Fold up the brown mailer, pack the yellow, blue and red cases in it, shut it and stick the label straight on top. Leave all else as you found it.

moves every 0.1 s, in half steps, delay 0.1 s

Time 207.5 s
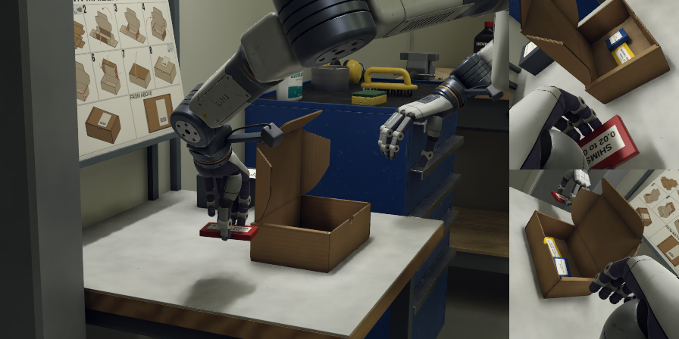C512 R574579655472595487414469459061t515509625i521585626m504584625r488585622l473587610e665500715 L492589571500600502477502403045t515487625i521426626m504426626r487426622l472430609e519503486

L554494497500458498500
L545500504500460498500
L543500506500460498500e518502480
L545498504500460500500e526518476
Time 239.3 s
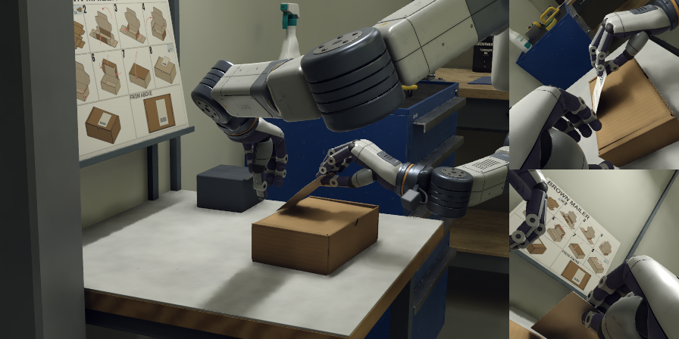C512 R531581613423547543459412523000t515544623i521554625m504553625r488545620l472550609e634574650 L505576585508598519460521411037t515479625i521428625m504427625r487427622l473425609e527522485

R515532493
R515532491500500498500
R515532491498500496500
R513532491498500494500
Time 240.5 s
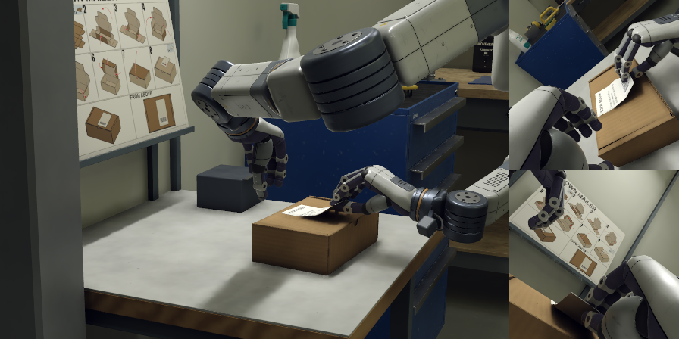C512 R536592610424550542456413524000t516544623i521553625m504553625r488546621l472550609e637574647 L505577586508598518458519411037t515479625i521428625m504427625r487427622l473425609e526522487

Rt501523489r500497498 L528528596481528516500
R500502502 L534528593485524513500
L542528595491518509500e472518599
L548528592495514506500
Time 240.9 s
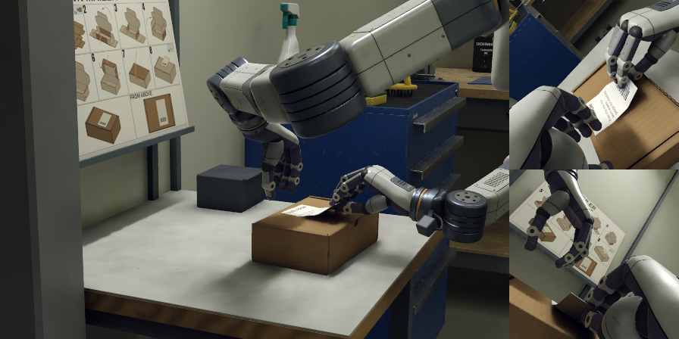C512 R536592610424550542456413524000t515544623i521553625m504553625r487546620l472550609e637574647 L510583604501600506441505420037t515479625i521428625m504427625r487427622l473425609e517528506

L546528589496512504500
L531524560
L514522527
L502522502
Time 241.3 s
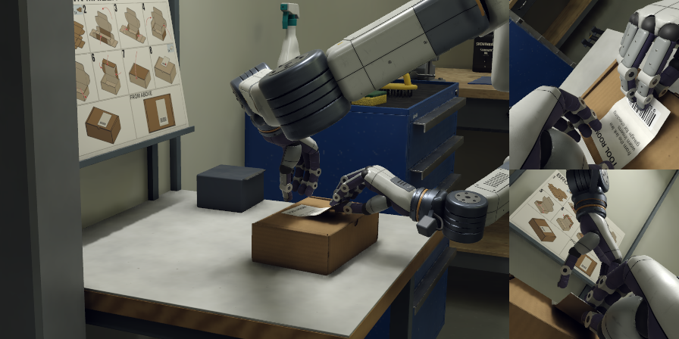C512 R536592610424550542456413524000t515544623i521553625m504553625r487546620l472550609e637574647 L519588620498600502434500425037t515479625i521428625m504427625r487427622l473425609e515531523

L500524498
L500526500
L500526500
L500528500
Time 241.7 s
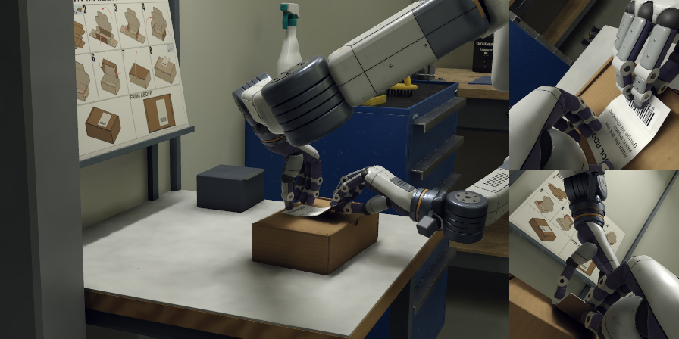C512 R536592610424550542456413524000t515544623i521553625m504553625r487546621l472550609e637574647 L519592620498600503434501425037t515479625i521428625m504427625r487427622l473425609e516534524

R498500500 L498528498
R496496502498500496500 L500530498
R494492502496500494500t501517493i499487495m501493497
R494492502t500506498i500496498m500498499r500499500
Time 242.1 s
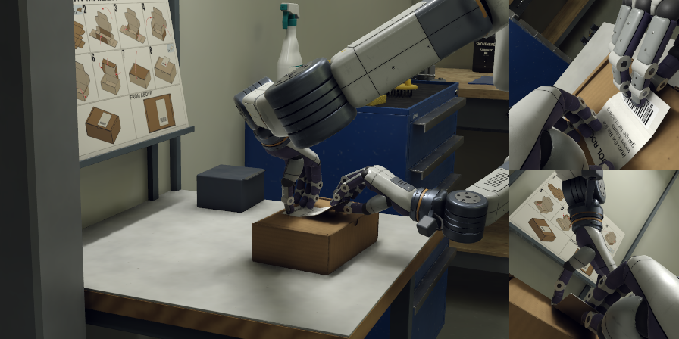C512 R536591610425550542456414524000t515543624i521553625m504553625r487546620l472550609e637574647 L519594620497600503435500424037t515480624i521428625m504427625r487427622l473425609e517534524

Rt500499500i500501500m500501500r500502501l500501500 Lt499498500
R496498500500500498500t500497500i500503500m500503500r499505501l500504500
Rt500495500i500505500m500505500r499507500l499505500
Rt500488500i500511500m500510500r499513500l499515500 Lt500496500i500501500
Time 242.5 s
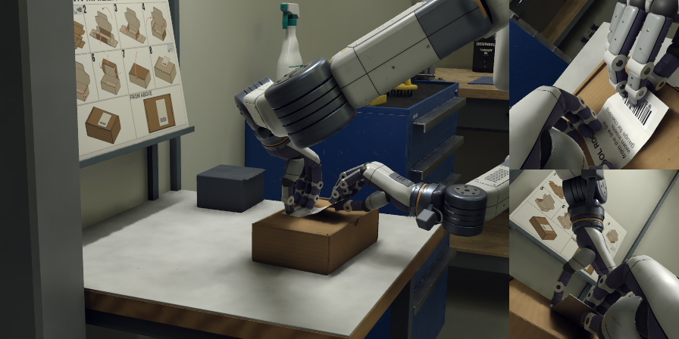C512 R536590610426553541454415526000t515541624i521555625m504555625r487548621l472552609e637574647 L519594620497600503435500424037t515480624i521428625m504427625r487427622l473425609e517534524

Rt500487500i500507500l500511500 Lt500492499i500503500m500502500
Rt499488500r501509501 Lt500488498i500505499m500503499
Rt499492500r501507501l501504500
hold
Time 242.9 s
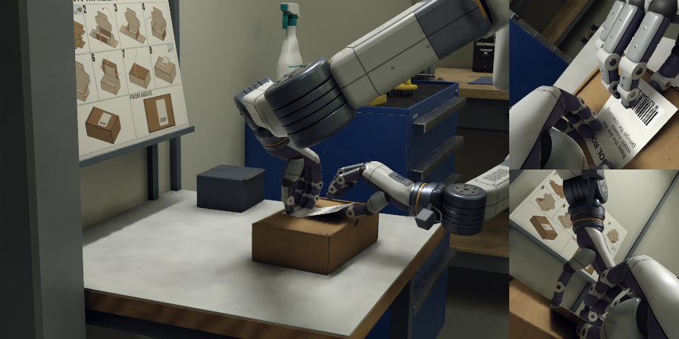C512 R536590610426553541454415526020t516528624i521563625m504564625r487559621l472564609e637574647 L519594620497600503435500424037t516480624i521428625m504429625r487427622l473425609e517534524

R500500500t499498500 Lt500490499
R512500495498500498500t499500500 Lt500491499
R523500488498500496500t499502500e512500499 Lt500492499i500502500
R535498481498500494500
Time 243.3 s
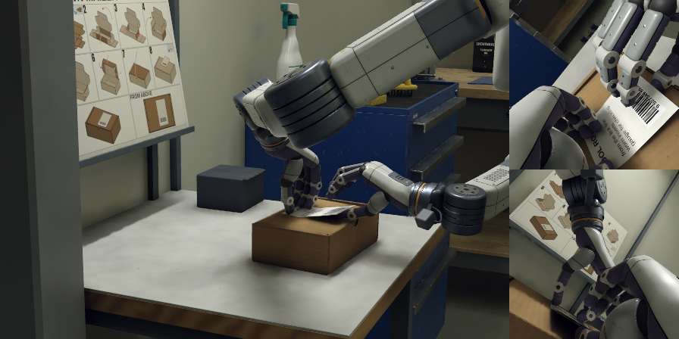C512 R536590610426553541454415526024t516525624i521563625m504564626r487564621l473566609e637574647 L519594620497600502435500424033t516478623i521430624m504430624r487427622l473425609e517534524

R538496477498500494500t499502500 Lt498497500i500500501m500499501
R538496477498500494500 L498526496500500500500t497501501i500498501
R538496475496498494500t500501499 Lt496504501i499497501m500498501
R521498488t500502500 Lt496505502
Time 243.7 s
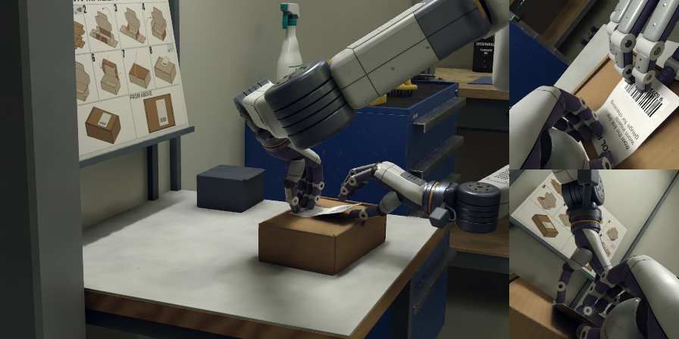C512 R543590607428556541451417527021t515528625i521563625m504564626r487564621l473566609e641574646 L520594620498600503434501425025t519471622i522432624m504430624r487427622l473425609e517535524

Lm500498501
Lt496506502i500496501
hold
Lt496507502m500498501
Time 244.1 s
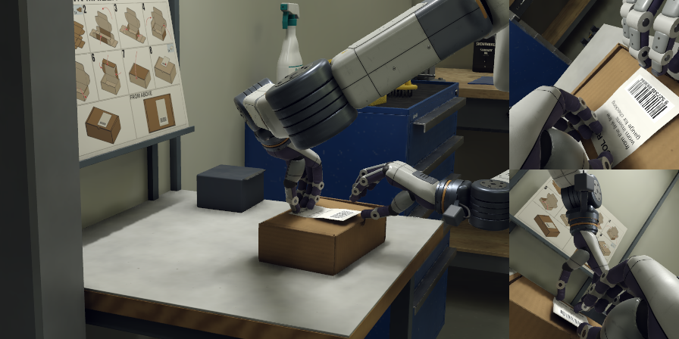C512 R546590605428557540450418528019t515530625i521563625m504564626r487564621l473566609e643574646 L520594620498600503434501424025t519471623i521432624m504430624r487427622l473425609e517535524

hold
hold
R492502503
hold
Lt496508502
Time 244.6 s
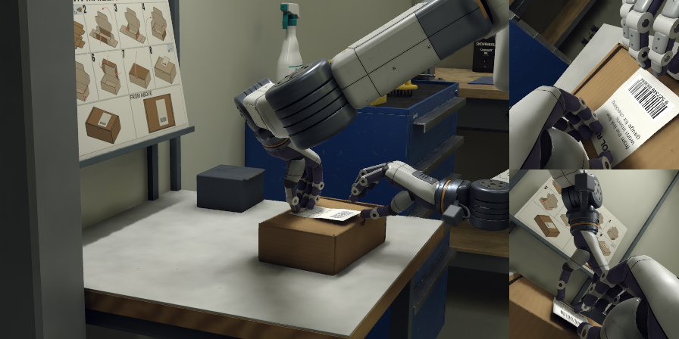C512 R546590605428557540450418528019t515530625i521563625m504564626r487564621l473566609e643574645 L520594620498600503435501424025t519470623i521432624m504430624r487427622l473425609e517535524

hold
hold
R522494526497486492500t500492500i500509501m500508500r500509500l500508500 L494504497
R550482548495474482500t500483500i500517501m500513500r500514500l500515500e557472604 L501486494
R572474564492464479500i500516500m500513500l500514500 L539480483500502500500i500497501
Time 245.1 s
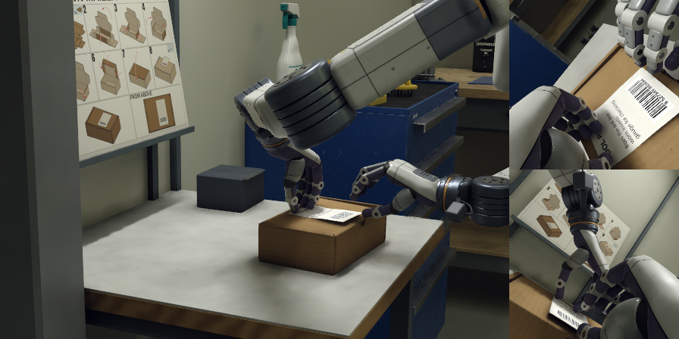C512 R548589607428560536446420526026t515527625i521567626m504568626r487568622l473570609e644574648 L519594620498600502434500424029t517473624i521429625m504428625r487427622l473425609e517534524

R575470562492462479500m500510500r500510500l500509500 L578486473500504502500t499503500m500499500e505494459
R575472560494462478500 L572512472
R569472562494464478500 L533534485500502500500
R551470584496468480500 L504534498
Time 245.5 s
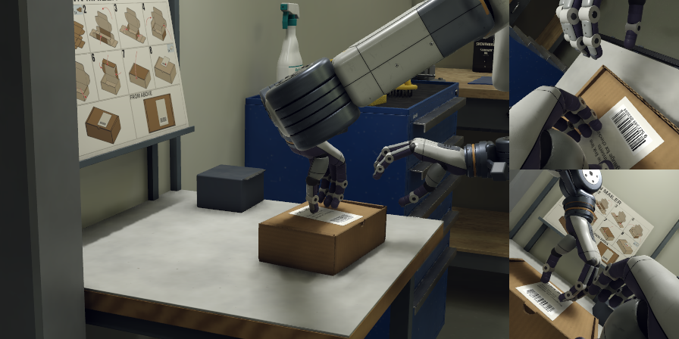C512 R563584619432572515430430514052t515513625i521580625m504580626r487581622l473583609e658562675 L530593616496600502433499426036t515479624i521428625m504427625r487427622l473425609e517534518

R535468605496472480500 L496516502
R526466618498474480500 L498498500
R526466614498476480500 L502482496i500499500
R520472599501480484500 L529478482
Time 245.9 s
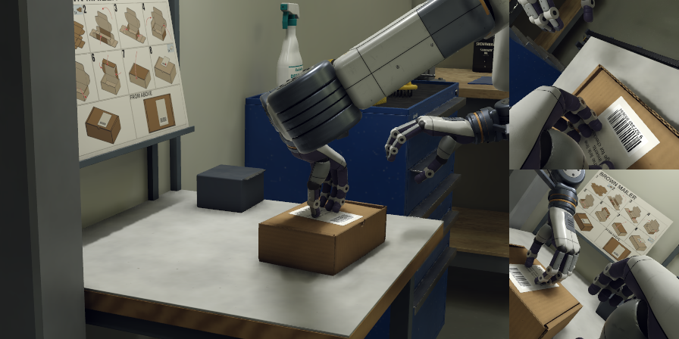C512 R570578638441581500419441500053t515513625i521581625m504581626r487581622l473583609e663536702 L530594616497600502433500426037t515479624i521428625m504427625r487427622l473425609e518535519

R516482575501486488500 L553488467
R511494541501492492500 L552516470
R505498516 L523534484
L504532498
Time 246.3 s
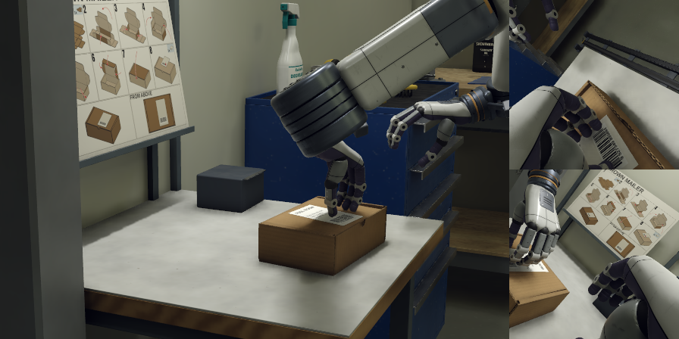C512 R574575650447585496415447493053t515513625i521581625m504581626r487581622l473583609e665510713 L538593611497600502433500426037t515479624i521427625m504427625r487427622l473425609e519535514

L498512502
L498496500
R498502502 L494476495502498498500t499507500i500492500m500492500r500493500l500493500
L473454466507492493500t499509500i500490500r500492500
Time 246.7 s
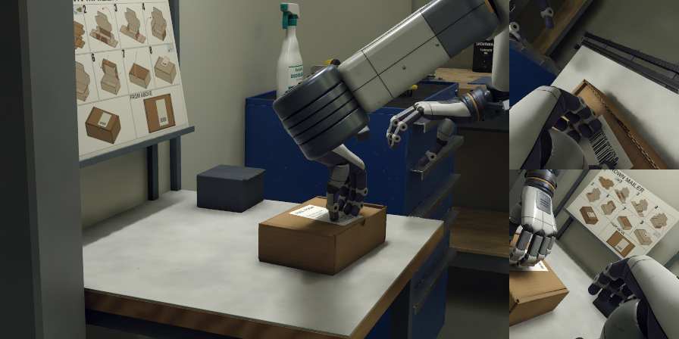C512 R573575650448585496415447493053t515513625i521581625m504581626r487581622l473583609e665510713 L538594611497600502433500426037t515479624i521427625m504427625r487427622l473425609e520535513

L450444432511484489500t500507500i500493500l500494500
L434446409515480485500i500498500e521450388
L432450405515478483500
L428456408515478485500
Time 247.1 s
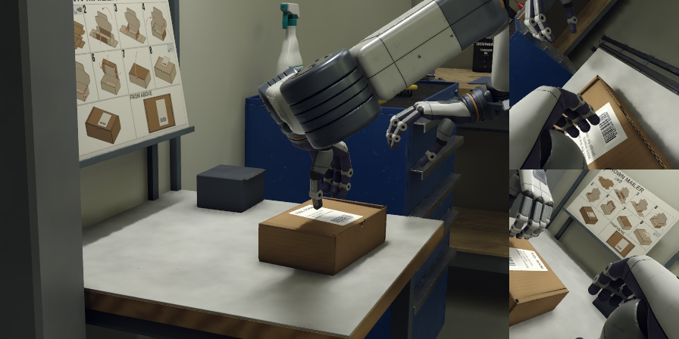C512 R574575650447585496415447493053t515513625i521581625m504581626r487581622l473583609e665510714 L529584598504599510441510420053t515487624i521419625m504420625r487419622l473417609e522529499

L424462408513476487500
L420470408511474491500
L420476410509474493500
L427482420508476495500
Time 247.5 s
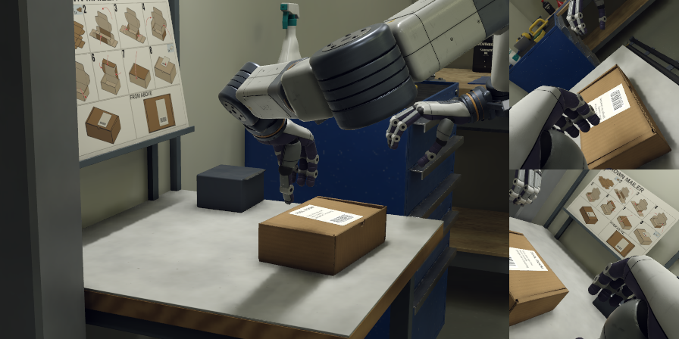C512 R574575651447585496415447493053t515513625i521581625m504581626r487581622l473583609e665510714 L513576579509597521459523412053t515487624i521419625m504420625r487419622l473417609e531519478

L440486435506482498500
L465492463504490498500
hold
L498500500500498500500
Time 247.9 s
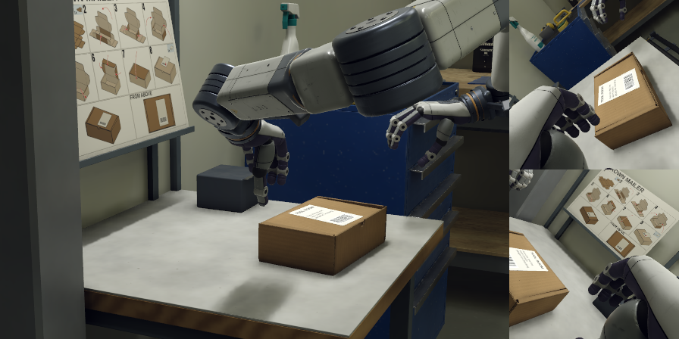C512 R573575650448585496415447493053t515513625i521581625m504581626r487581622l473583609e665510713 L505574570509596525467526410053t515487624i521419625m504420625r487419622l473417609e534516473

hold
L500500500
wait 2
R502500498
R504500498
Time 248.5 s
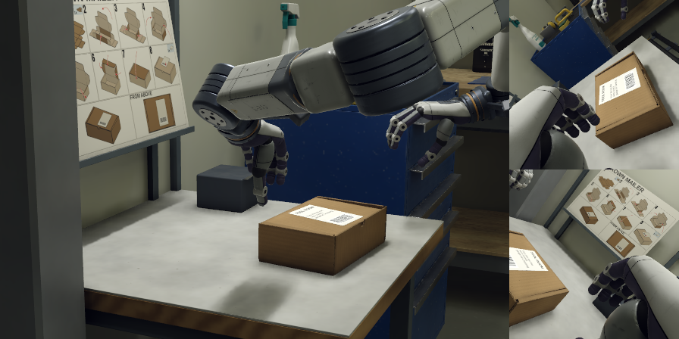C512 R573575650448585496415447493053t515513625i521581625m504581626r487581622l473583609e665510713 L505574570509597525467526409053t515487624i521419625m504420625r487419622l473417609e535515473

hold
hold
hold
R500500500
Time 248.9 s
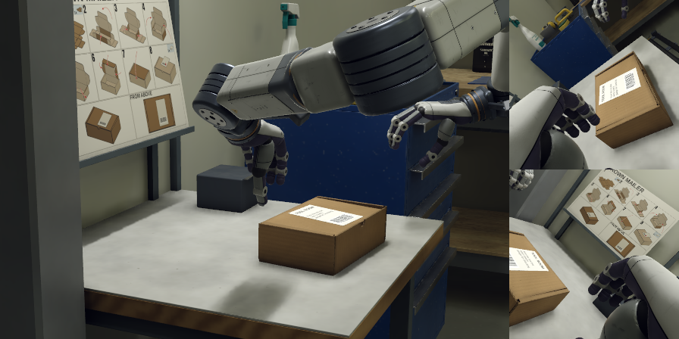C512 R574575650447585496415447493053t515513625i521581625m504581626r487581622l473583609e665510713 L505574571509597525467526409053t515487624i521419625m504420625r487419622l473417609e534515473

hold
hold
hold
hold
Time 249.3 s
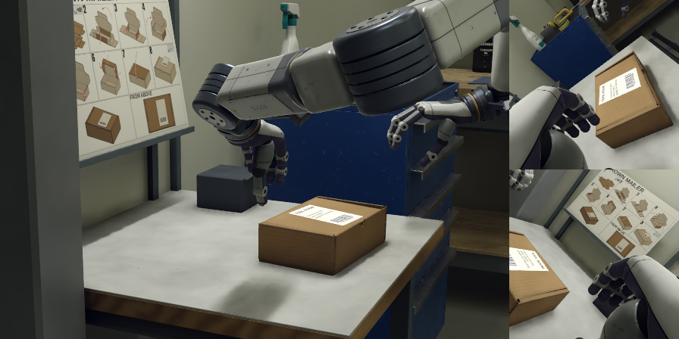C512 R574575650447585496415447493053t515513625i521581625m504581626r487581622l473583609e665510713 L505574571509597525467526409053t515487624i521419625m504420625r487419622l473417609e534515473

hold
hold
hold
hold
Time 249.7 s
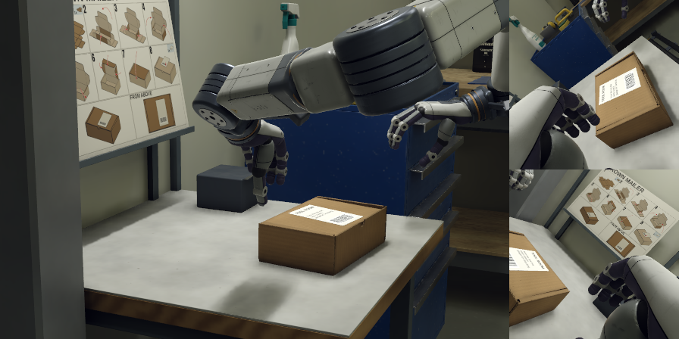C512 R574575650448585496415447493053t515513625i521581625m504581626r487581622l473583609e665510713 L505574571509597525467526409053t515487624i521419625m504420625r487419622l473417609e534516473

done
